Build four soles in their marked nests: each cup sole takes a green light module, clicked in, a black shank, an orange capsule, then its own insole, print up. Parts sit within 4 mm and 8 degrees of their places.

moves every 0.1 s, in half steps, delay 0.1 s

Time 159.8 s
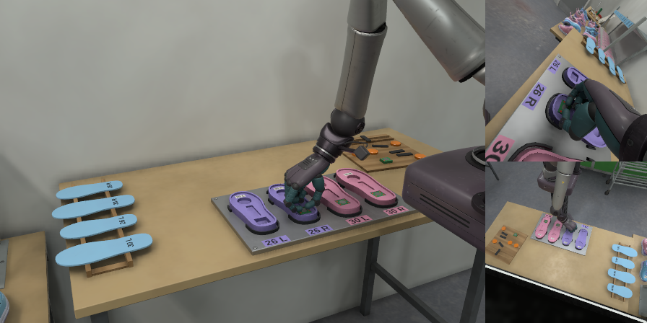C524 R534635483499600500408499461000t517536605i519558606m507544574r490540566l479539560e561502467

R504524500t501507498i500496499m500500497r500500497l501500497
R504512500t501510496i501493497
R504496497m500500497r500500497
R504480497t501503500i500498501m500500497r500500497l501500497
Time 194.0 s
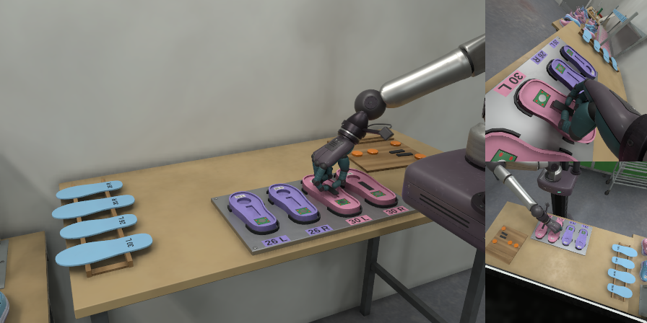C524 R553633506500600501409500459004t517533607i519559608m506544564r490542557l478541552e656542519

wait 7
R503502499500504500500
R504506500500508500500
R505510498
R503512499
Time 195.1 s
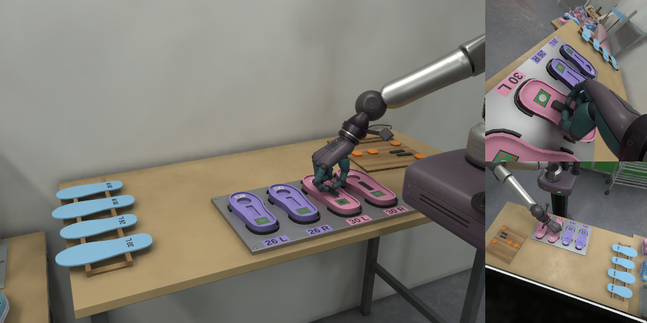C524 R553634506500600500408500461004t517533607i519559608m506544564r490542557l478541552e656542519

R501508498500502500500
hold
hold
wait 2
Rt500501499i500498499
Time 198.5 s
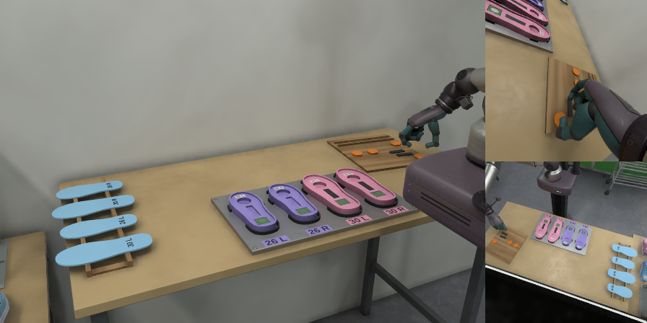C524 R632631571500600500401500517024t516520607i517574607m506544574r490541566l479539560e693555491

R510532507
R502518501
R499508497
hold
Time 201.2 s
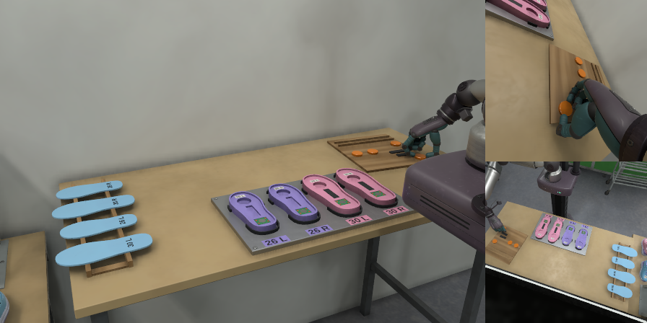C524 R635639573500600500402500520017t517524607i517568608m506544574r490541566l479539560e692560492

R499496497t500503498i500498498m500500497r500500497l501500497
R497474496t500504499i500496499
R490448493500502500500i501495499m500500497r500500497l501500497
R463434471500508500500m500500497r500500497e511450481
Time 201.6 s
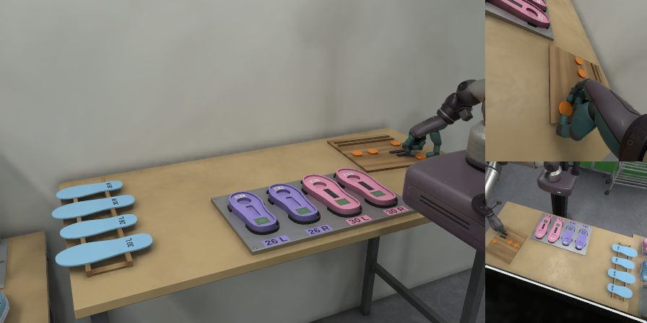C524 R635638573500600500402500520017t517524606i517568608m506544571r490541563l479539557e692560492

R431438447500516500500m500500497l500500498e514440474
R401456426500520500500m500500497r500500497l500500498e508430477
R387476415500524500500e499424486
R379490409499524502500m500500497r500501498l500501498
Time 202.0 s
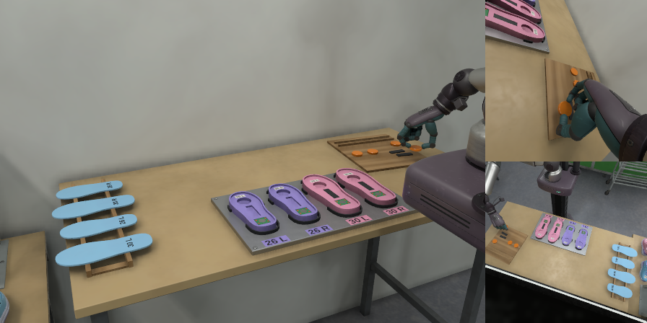C524 R626629567501600500404501526017t517524607i517568608m506544567r490540560l479539555e694550489

R376496405499524502500
R376498405501524503500
R377500408502524501500m500501499r500501499l500501499
R389500415500522500500
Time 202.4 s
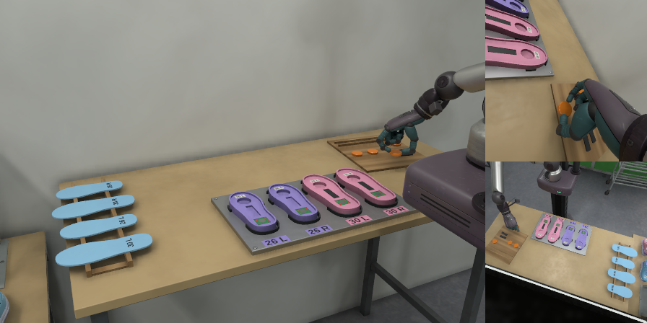C524 R607628553501600500408501539017t517524607i517568608m506544565r490541558l478540553e689535490

R401498423500520500500
R410498431499518502500
R416498433499518502500
R417498439501518503500e279396512
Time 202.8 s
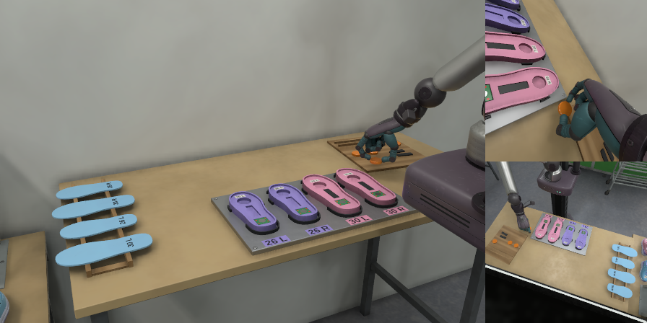C524 R589628540501600500413501549017t517524607i517568608m506545564r490542557l478541552e665510499

R423502444502516501500e303428502
R438512455502514501500e343464503
R455522466503512499500e385492510
R475526479e428506515
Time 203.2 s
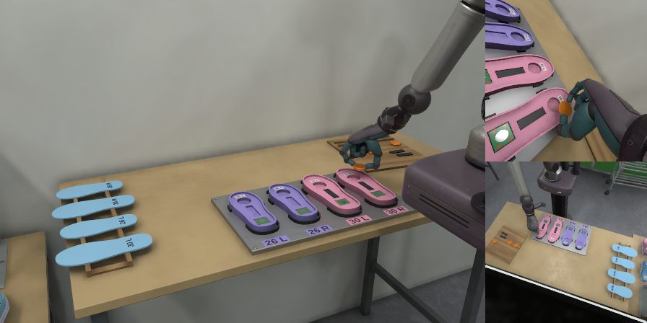C524 R577629531500600500418500557017t517524607i517568608m506545564r490542557l478541552e632497501

R490522490e460510515
Re484508509
hold
hold
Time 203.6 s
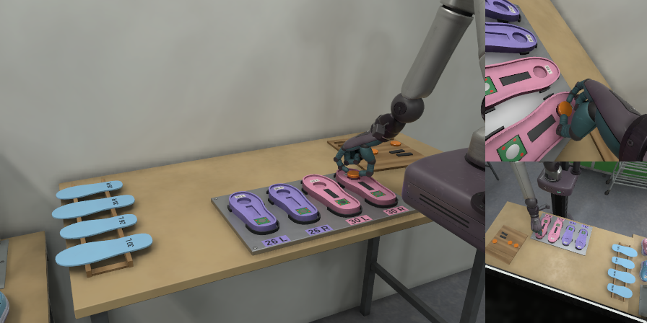C524 R573633528500600500420500560017t517524607i517568608m506545564r490542557l478541552e623498503

hold
hold
hold
R503500499
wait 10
R503502499
R503504499
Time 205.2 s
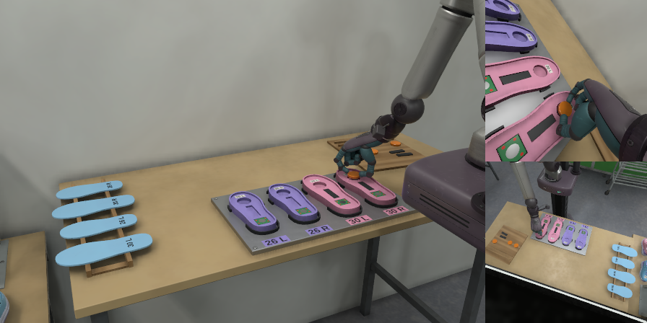C524 R574633528500600500420500560017t517524607i517568608m506545564r490542557l478541552e623498503

R503508499
R501510498
hold
hold
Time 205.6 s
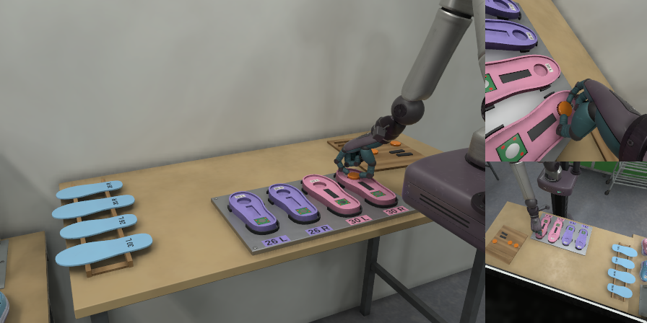C524 R574634528500600500420500560017t517524607i517568608m506545564r490542557l478541552e623499504

hold
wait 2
Rt499501500i500497499
Rt499500500i500499500
Rt500498500i500502500
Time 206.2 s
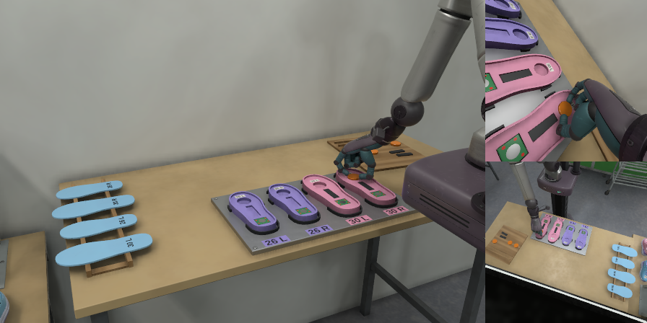C524 R574635528500600500420500560017t517524607i517568608m506545564r490542557l478541552e623499504

Rt500496500i500504500
Rt500497500i499505500m500500502r500500501l500500501
Rt500499500m500499505r500500502l500499504
R504488502t501506499i501494499m500499510r500498509l501498507
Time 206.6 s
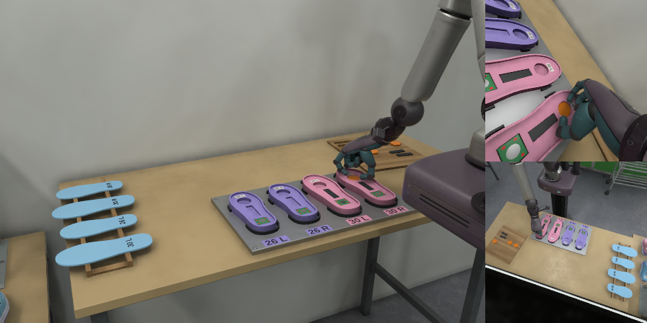C524 R574635528500600500420500560022t517521607i517572609m506545564r490542557l478541552e623499504

R508468507500502500500i501494499
R527456526500508500500i500494500
R556458551500520500500t500502500i500495500
R583472577500530500500i501495500
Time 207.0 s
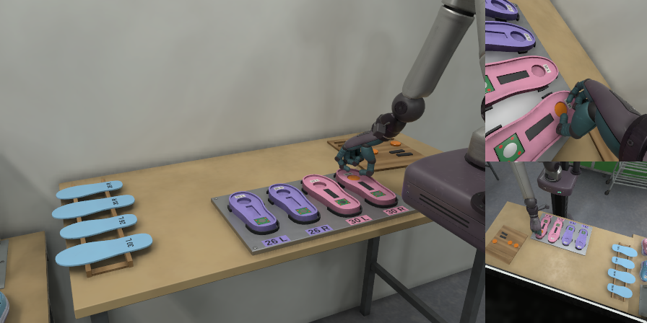C524 R575631530500600500420500561014t518526606i517566608m506544574r490540566l479539559e625497502

R599486595500536500500t500502500i501494499
R605494600500538500500t500503500i501495500
R607498601500540500500t500504500i500495500
R607498601500540500500t500504500
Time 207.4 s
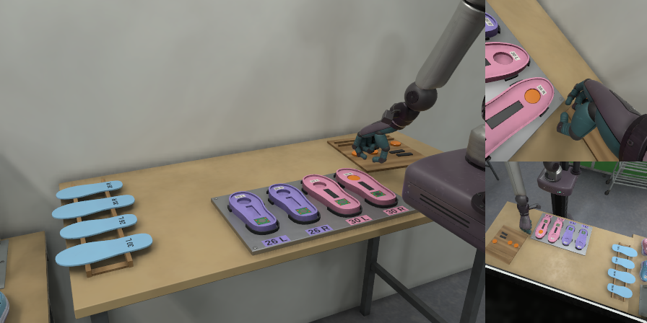C524 R589628543500600500432500574008t517529606i518560608m506544574r490540566l479539559e636496499

R605498600500540500500t500504500i500498500
R605498600500540500500t500504500
R605498600500540500500t500504500
R603504599503540499500t500504500
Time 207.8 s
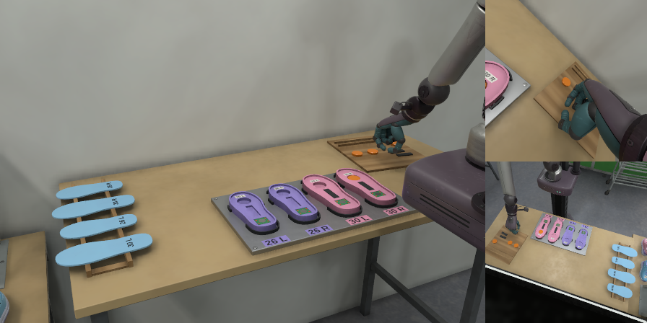C524 R606628560500600499450501587001t517534607i518557608m507544574r490540566l479539559e645499500

R600514596503538499500t500500499i500498499r500500499
R582528579503534499500t501501498i501496498m500500497r500500497l500500498
R555540553500526500500t500499500i500499500m499500500r500501500l500500501
R529542527500516500500t500502499i500498499m500500499r500501499l500500499
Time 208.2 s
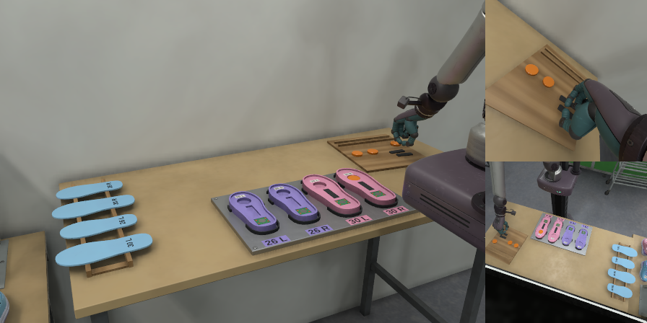C524 R622630575500600500470500595000t518536606i519555607m507544573r490540565l479539559e648505503

R511534508501508498500t500500501i500501501m500500502r500500501l500500501
R504520500t500501501i500502501
R501508498
hold
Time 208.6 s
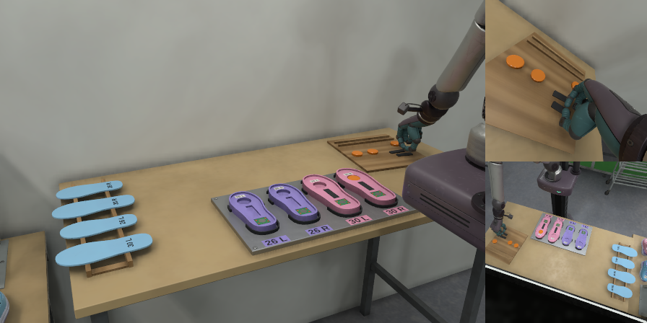C524 R626636579500600500477500597000t518537606i519555608m506544574r490540565l478539559e646509508

hold
hold
R499504497
R499508497
